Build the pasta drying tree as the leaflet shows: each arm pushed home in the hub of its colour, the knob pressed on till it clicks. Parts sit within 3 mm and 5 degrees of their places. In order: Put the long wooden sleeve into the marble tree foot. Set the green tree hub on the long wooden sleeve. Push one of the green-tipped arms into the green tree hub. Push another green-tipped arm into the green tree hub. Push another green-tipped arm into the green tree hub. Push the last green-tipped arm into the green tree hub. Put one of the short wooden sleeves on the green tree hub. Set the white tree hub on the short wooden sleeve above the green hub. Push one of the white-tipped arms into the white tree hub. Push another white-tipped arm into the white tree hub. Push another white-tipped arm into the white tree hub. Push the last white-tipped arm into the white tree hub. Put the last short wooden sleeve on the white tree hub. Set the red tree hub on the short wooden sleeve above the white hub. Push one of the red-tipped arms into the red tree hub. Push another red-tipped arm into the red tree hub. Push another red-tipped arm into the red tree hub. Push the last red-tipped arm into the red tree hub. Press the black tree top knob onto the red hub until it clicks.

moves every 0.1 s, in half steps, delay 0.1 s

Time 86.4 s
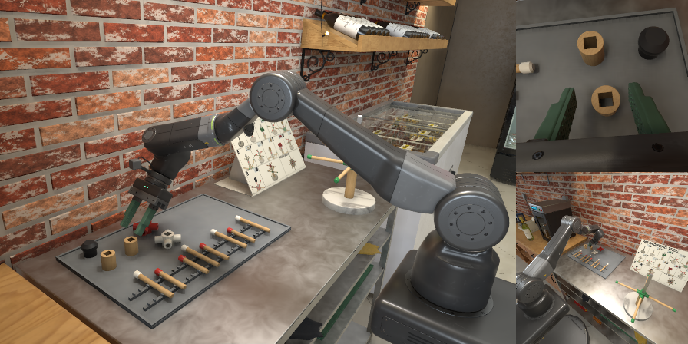C521 R424626462460576449421500561052e515533449

R500500500498502501500
hold
R503498500
hold
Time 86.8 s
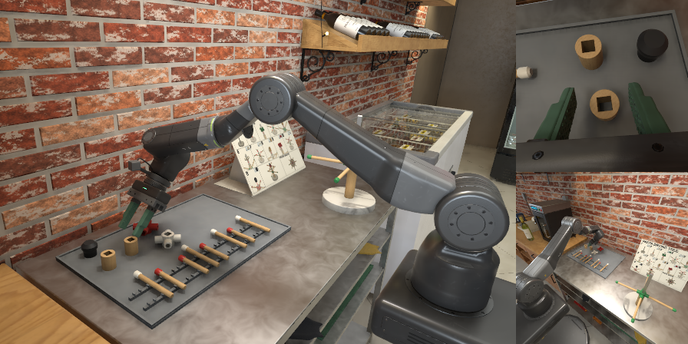C521 R423627462459575448422500562052e515533449

hold
R504498502
hold
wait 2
R502512499
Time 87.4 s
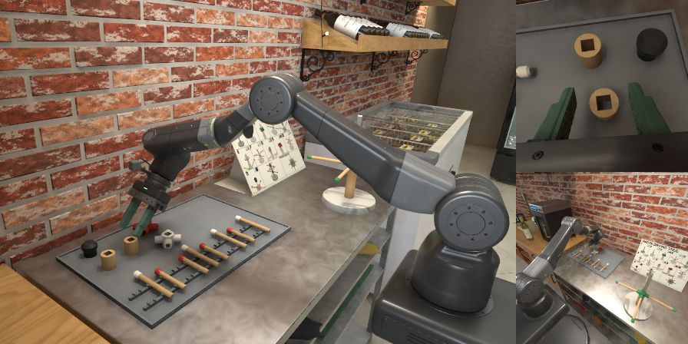C521 R424627463459575448422500562052e515533449

R500526500
R500540500
R502542499
R502538499
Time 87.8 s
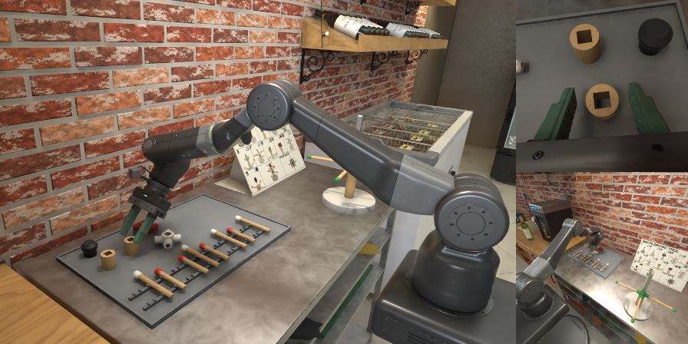C521 R423633462460575448422500562052e514537450

R502528499
R503516500
hold
hold
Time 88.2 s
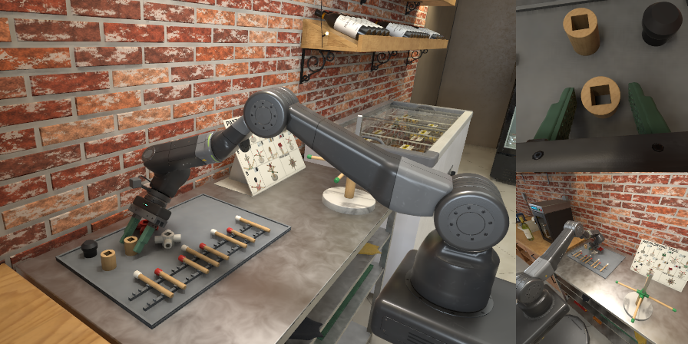C521 R423639462459575448422500562052e512541450

R502498499500500500460
R502498499500500500460
R502498499501500502460
R503498500501500502460
R503496500500500500490
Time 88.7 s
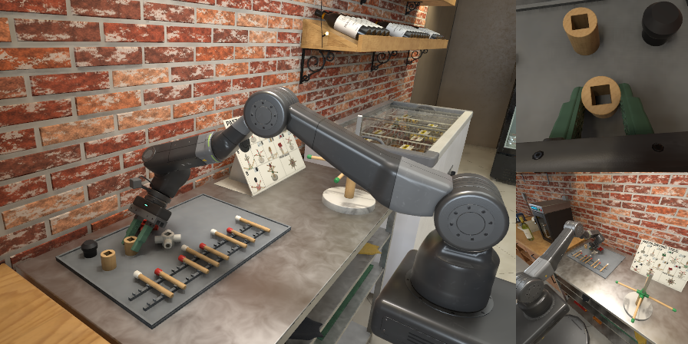C521 R423639462459575449422500562033e512541450

R503498500500500500490
R502496499500500500490
R502484499
R502470499
